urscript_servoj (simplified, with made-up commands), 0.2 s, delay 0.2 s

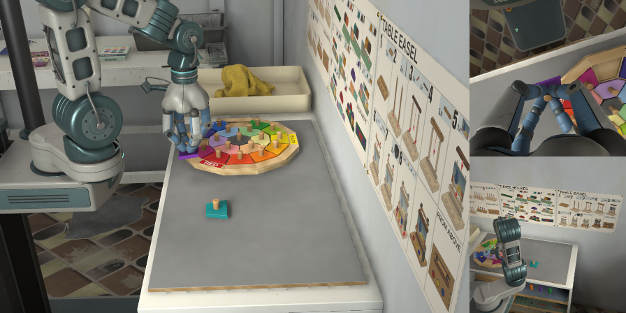R joints 48 -85 -11 138 -1 54 9, 354 20 93, -2 0 -100, 88 48 -2, 7, tips 0 -13 157, 13 0 157, 0 14 157, -13 0 157. Torso joints 522. Base. Camera 490 -1137 655, -2 89 -46, 100 1 -3
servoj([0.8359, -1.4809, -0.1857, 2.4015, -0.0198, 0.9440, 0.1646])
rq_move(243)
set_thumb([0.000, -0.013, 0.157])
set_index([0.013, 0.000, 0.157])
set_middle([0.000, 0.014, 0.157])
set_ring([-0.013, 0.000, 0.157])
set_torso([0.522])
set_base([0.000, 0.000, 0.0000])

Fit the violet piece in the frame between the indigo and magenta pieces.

servoj([0.5811, -1.4511, -0.0054, 2.2308, -0.0838, 0.9528, 0.4835])
rq_move(255)
set_thumb([0.000, 0.001, 0.149])
set_index([-0.007, 0.000, 0.145])
set_middle([0.000, -0.005, 0.145])
set_ring([0.007, 0.000, 0.145])
